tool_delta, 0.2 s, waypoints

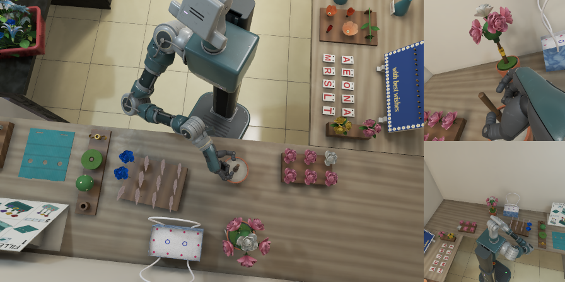R 86 1056 141, 87 48 -13, -15 0 -99, 24, tips 16 20 106, 16 74 108, 6 43 74, -9 40 66, -22 39 60. Base. Camera 1238, 0 97 22, 100 0 0

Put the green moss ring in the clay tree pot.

R507506451500500500520t499485514i498514515m499500500r500500500l500500500 B499500500
